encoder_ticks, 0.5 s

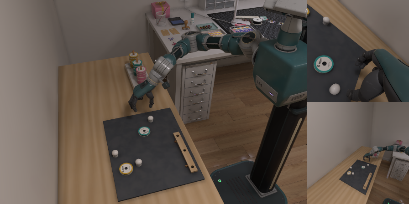R joints 54 62 -57 112 46 -71 51, 558 -245 94, 1 0 -100, 100 -6 1, 60, tips 15 9 125, 24 84 125, 7 84 125, -10 40 66, -21 39 59. Torso joints 656. Base. Camera 825 700 948, -25 -72 -64, -94 34 -3
2660,2754,1397,3320,2573,1240,2631,60,15,9,125,24,84,125,7,84,125,-10,40,66,-21,39,59,656,0,0,2048

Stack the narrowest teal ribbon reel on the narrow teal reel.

2649,2602,1336,3263,2446,1217,2706,60,15,9,125,24,84,125,7,85,125,-10,40,65,-21,39,59,656,0,0,2048
